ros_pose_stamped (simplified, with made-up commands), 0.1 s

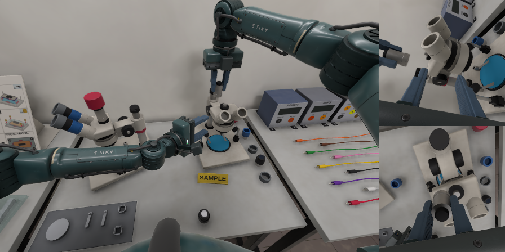R 603 -167 1042, 2 0 -100, 5 -100 0, 27. L 515 -106 950, 63 -76 -14, -18 2 -98, 44. Base. Camera 113 -10 1302, 75 -9 -65, -12 -99 0
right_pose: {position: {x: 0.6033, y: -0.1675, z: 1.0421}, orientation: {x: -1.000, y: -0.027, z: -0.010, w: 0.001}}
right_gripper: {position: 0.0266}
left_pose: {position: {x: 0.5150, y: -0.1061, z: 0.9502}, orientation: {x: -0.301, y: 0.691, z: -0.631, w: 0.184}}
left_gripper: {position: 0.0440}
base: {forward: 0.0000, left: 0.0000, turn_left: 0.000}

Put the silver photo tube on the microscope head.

right_pose: {position: {x: 0.5929, y: -0.1923, z: 1.0295}, orientation: {x: -0.999, y: -0.042, z: -0.009, w: -0.001}}
right_gripper: {position: 0.0002}
left_pose: {position: {x: 0.5497, y: -0.1123, z: 0.9488}, orientation: {x: -0.245, y: 0.666, z: -0.663, w: 0.239}}
